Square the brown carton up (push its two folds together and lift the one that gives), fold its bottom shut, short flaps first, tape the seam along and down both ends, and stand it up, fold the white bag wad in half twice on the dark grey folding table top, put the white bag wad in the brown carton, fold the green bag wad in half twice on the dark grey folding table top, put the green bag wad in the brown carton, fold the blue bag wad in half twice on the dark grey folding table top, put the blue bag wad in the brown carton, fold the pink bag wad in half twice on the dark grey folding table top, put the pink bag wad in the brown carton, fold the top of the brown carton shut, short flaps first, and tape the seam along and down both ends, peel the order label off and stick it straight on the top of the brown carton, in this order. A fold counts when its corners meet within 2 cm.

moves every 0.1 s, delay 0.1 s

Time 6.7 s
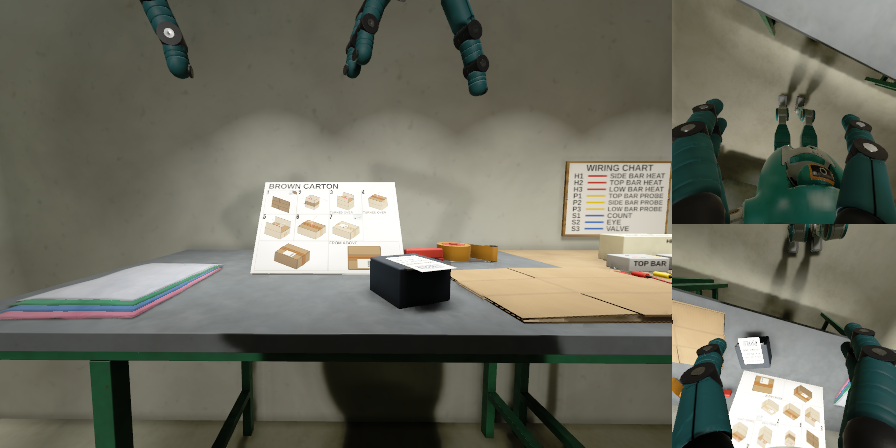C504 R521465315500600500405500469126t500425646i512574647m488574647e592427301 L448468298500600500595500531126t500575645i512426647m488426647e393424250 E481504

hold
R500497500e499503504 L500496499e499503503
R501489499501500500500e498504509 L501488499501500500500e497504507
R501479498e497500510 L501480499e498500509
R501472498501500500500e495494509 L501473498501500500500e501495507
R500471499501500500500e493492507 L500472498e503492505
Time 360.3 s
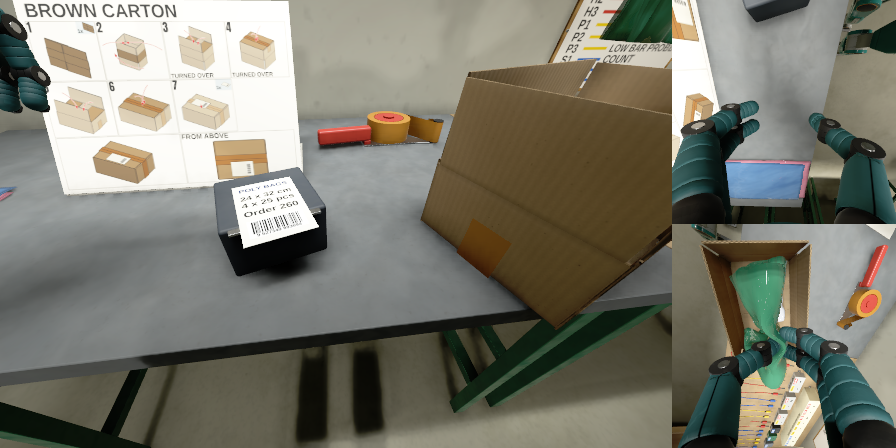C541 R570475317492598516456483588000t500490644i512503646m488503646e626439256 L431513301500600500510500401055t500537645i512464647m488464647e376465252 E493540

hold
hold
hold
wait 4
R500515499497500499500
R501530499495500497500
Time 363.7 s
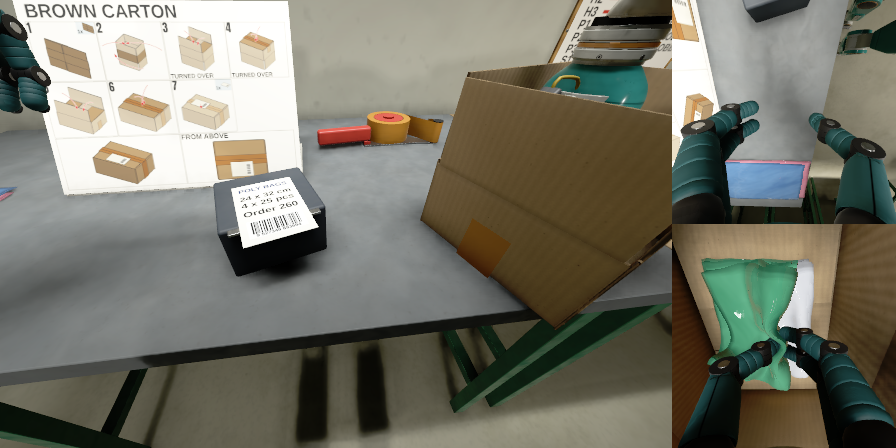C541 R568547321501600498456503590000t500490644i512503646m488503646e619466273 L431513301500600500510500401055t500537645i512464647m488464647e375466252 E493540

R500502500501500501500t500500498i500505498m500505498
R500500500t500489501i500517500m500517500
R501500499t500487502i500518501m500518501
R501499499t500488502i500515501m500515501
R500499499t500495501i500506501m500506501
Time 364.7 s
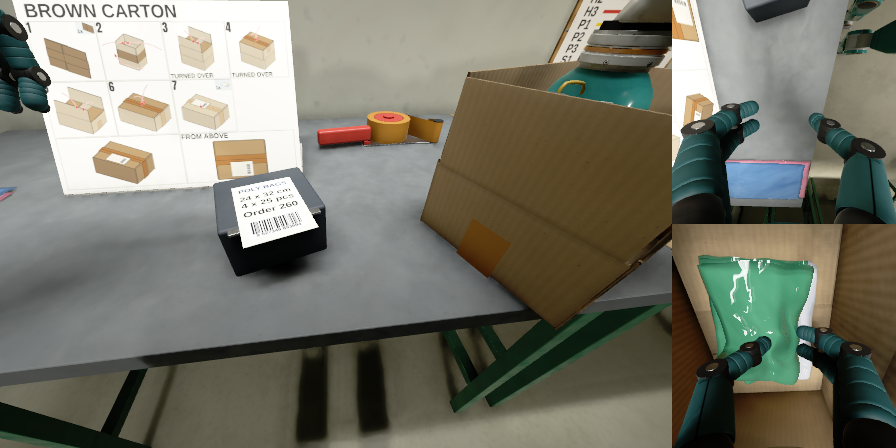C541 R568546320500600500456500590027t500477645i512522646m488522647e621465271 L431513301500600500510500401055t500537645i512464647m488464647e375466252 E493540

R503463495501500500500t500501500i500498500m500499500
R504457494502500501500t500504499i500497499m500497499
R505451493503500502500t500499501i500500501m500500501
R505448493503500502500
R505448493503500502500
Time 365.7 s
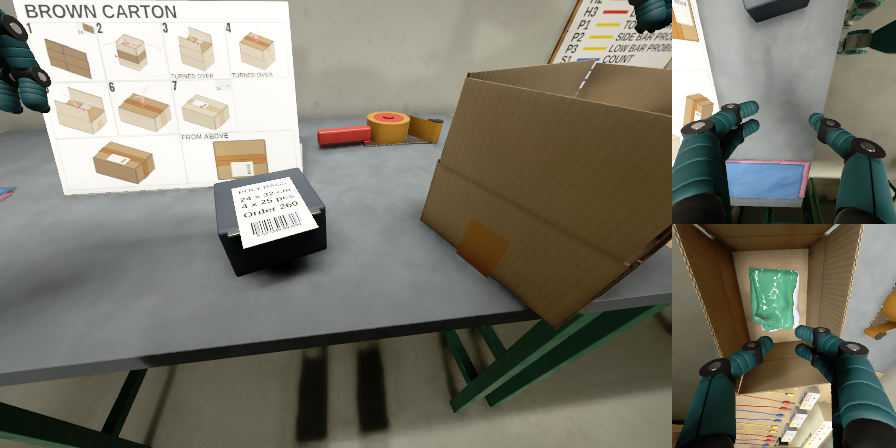C541 R573500314495599510456489589024t500479646i512520647m488520647e629445255 L431513301500600500510500401055t500537645i512464647m488464647e375466252 E493540

hold
R498499500500498500500t500505500i500495500m500495500
R487496497502489503500t500506500i500494500m500494500
R476493494504479507500t500506500i500494500m500494500
R472492492504474509500t500506500i500494500m500494500e500497498
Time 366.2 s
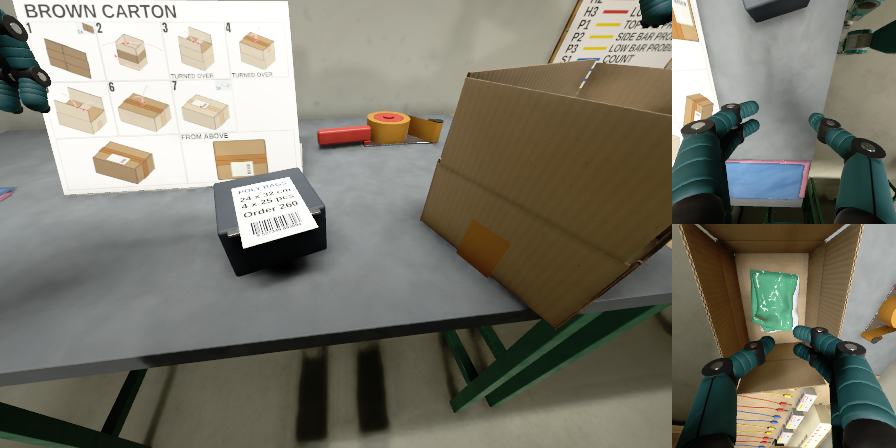C541 R570499314493599510450488586017t500482646i512517647m488517647e628445255 L431513301500600500510500401055t500537645i512464647m488464647e375466252 E493540

R471492492504473509500t500506500i500494500m500494500e499497500
R470491493505474509500t500506500i500494500m500494500
R470492493505474509500t500506499i500494499m500494499
R471492493504473509500t500504499i500496499m500496499
R471492493504473509500t500507497i500494498m500494498
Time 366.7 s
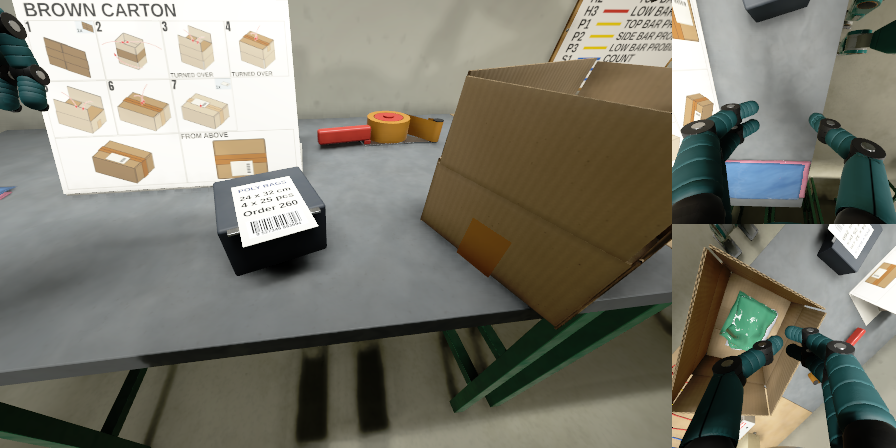C541 R554494310472595510419471551000t500491646i512508647m488508647e628444256 L431512301500600500510500401055t500537645i512464647m488464647e375465252 E493540

R470491493505474509500t500515493i500488495m500488495
R470491493505474508500t500521487i500483491m500483491
R470492494504474509500i500484492m500484492
R472493494504475508500t500512493i500490495m500490495
R483495496503485505500t500505498i500496498m500496498
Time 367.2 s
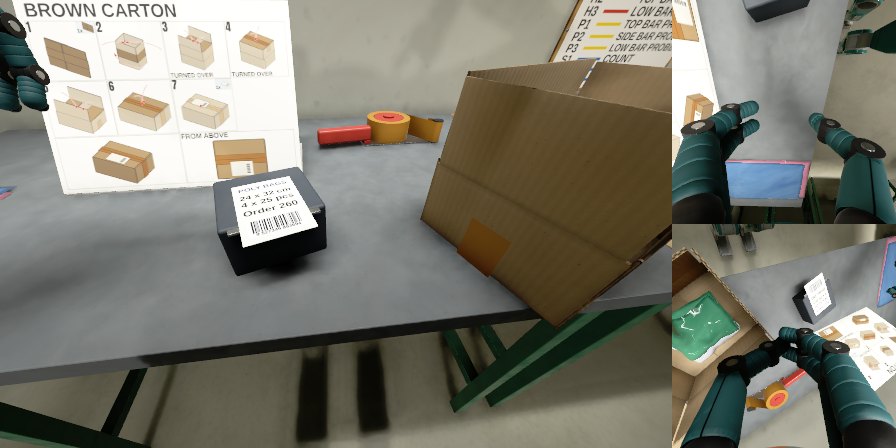C541 R537489306454589499411454504000t500499642i512502645m488502645e625448263 L431512301500600500510500401055t500537645i512464647m488464647e375465252 E493540

R494498499501495502500t500498501i500501501m500501501
R500500500t500497501i500502501m500502501
hold
hold
R500500500
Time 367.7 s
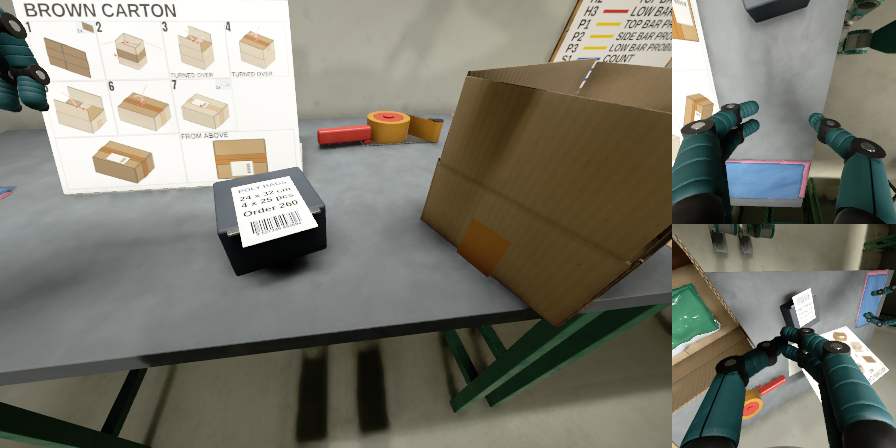C541 R533488305450587495414450491000t500496644i512505646m488505646e623449266 L431512301500600500510500401055t500537645i512464647m488464647e375465252 E493540

hold
B500502500
B500504500
Rt500501500 B501506500
Rm500499500 B501509500
Ri500499500 B501511500
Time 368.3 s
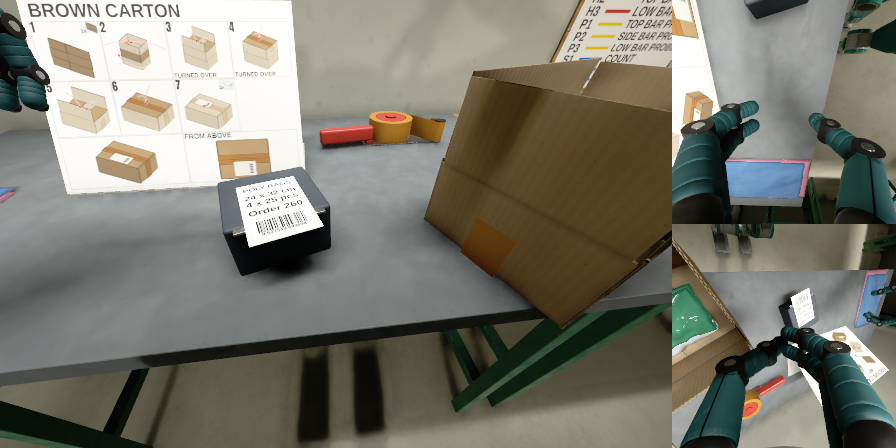C541 R533488305450587495414450491000t500496644i512505646m488505646e623449266 L431512301500600500510500401055t500537645i512464647m488464647e376465252 E493540

B501513500
B501515500
B501517500
B501519500
B502521500
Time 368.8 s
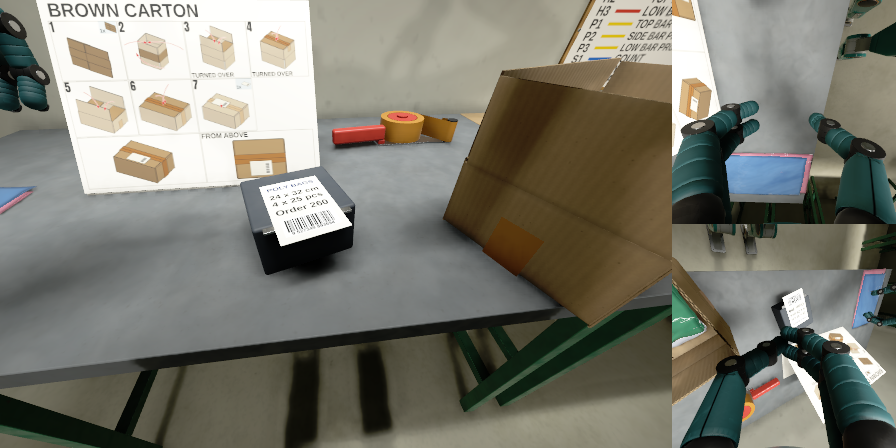C541 R533488305450587495414450491000t500496644i512504646m488504646e624449266 L431512301500600500510500401055t500537645i512464647m488464647e376465252 E493540

B502523500
B502525500
B502527499
B502528499
B503529500
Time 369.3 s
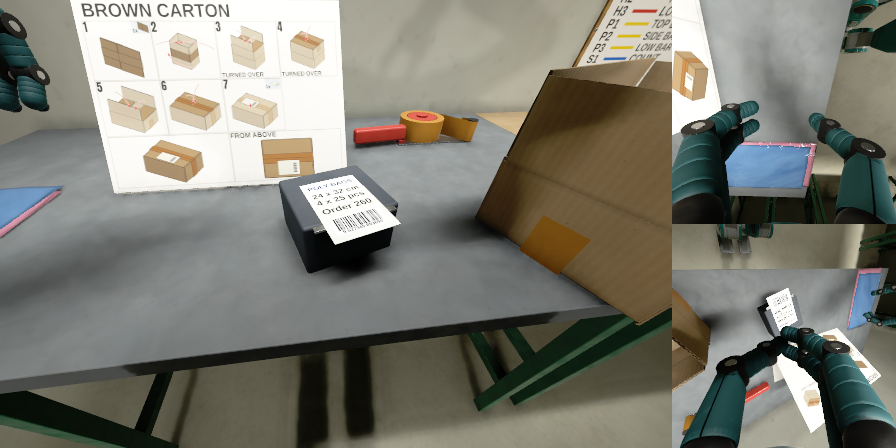C541 R533488305450587495414450491000t500496644i512504646m488504646e624449266 L431512301500600500510500401055t500537645i512464647m488464647e377465252 E493540

B503531500
B503533500
B502534500
B502535500
B503536500
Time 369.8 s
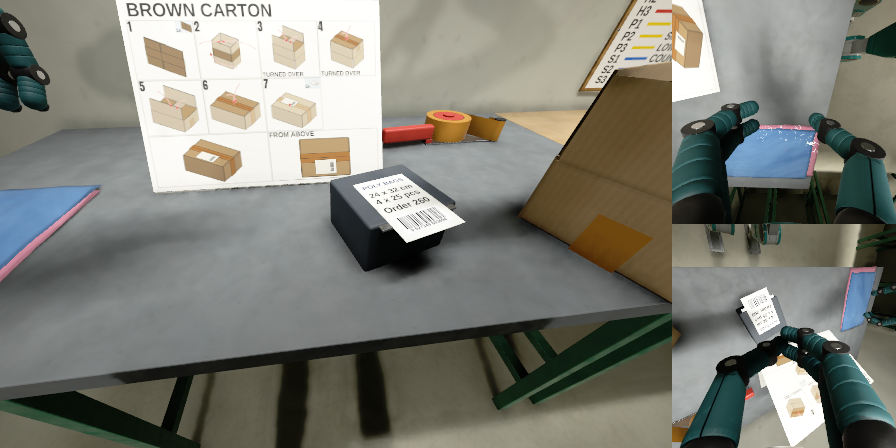C541 R533488305450587495414450491000t500496644i512504646m488504646e625449266 L431512301500600500510500401055t500537645i512464647m488464647e377465252 E493540

B503537500
B503538499
B503539499
B503539500
B503539500
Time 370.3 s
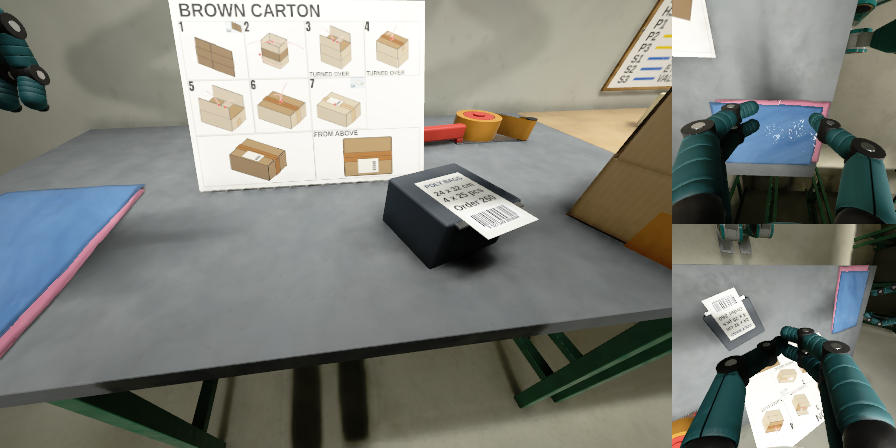C541 R533488305450587495414450491000t500496644i512504646m488504646e625449266 L431512301500600500510500401055t500537645i512464647m488464647e377465252 E493540

B504540500
B504541500
B503541500
B503540500
B503540499
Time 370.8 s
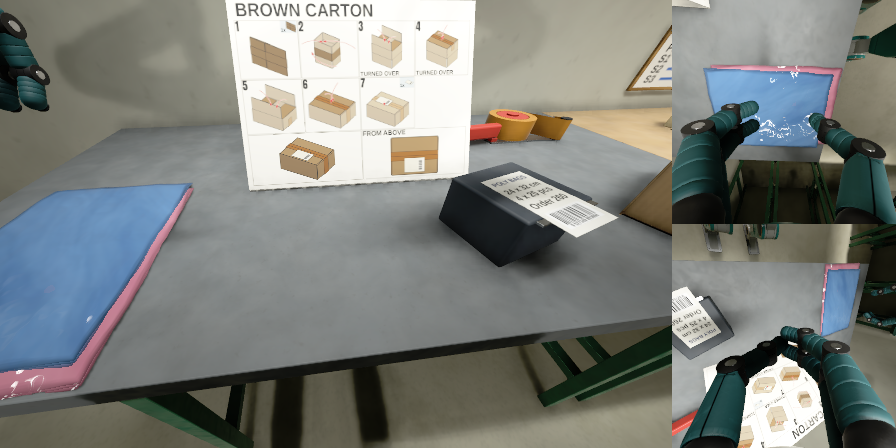C541 R533488305450587495414450491000t500496644i512504646m488504646e625449266 L431513301500600500510500401055t500537645i512464647m488464647e378465252 E493540

B503540499
B503540500
B503540500
B503539500
B503538500
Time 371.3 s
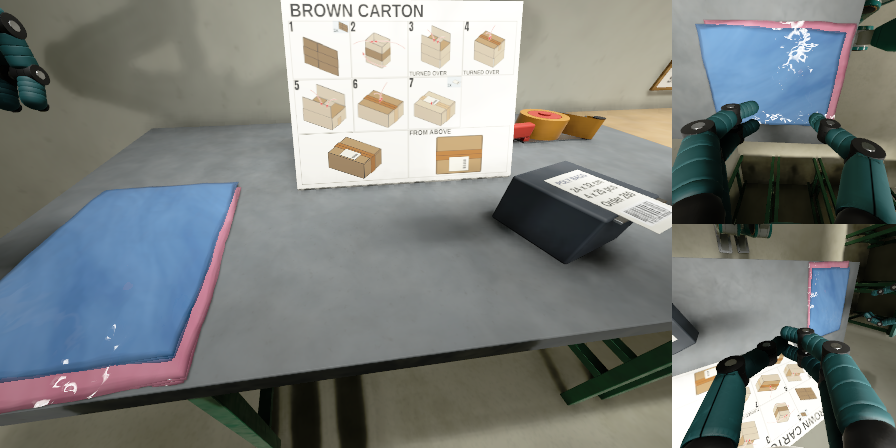C541 R533488305450587495414450491000t500496644i512504646m488504646e625449266 L431512301500600500510500401055t500537645i512464647m488464647e377465252 E493540

B503537500
B503536500
B503535500
B503534499
B503533499
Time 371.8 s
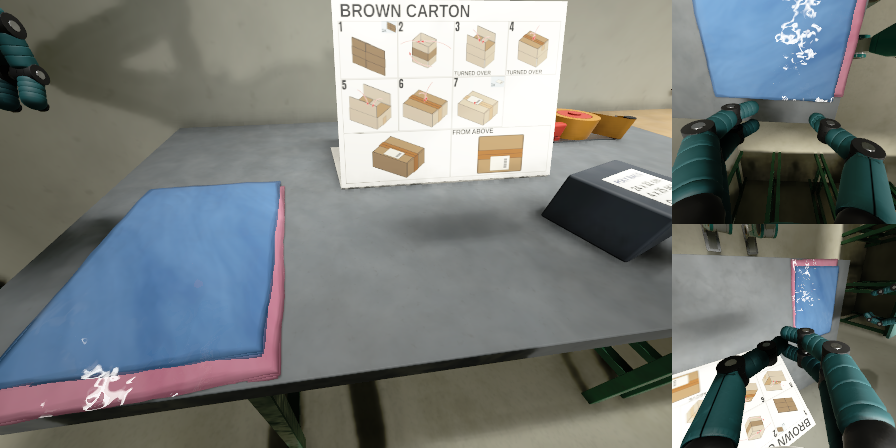C541 R533488305450587495414450491000t500496644i512504646m488504646e625449266 L431512301500600500510500401055t500537645i512464647m488464647e377465252 E493540

B503532500
B502530500
B502529500
B502527500
B502525500
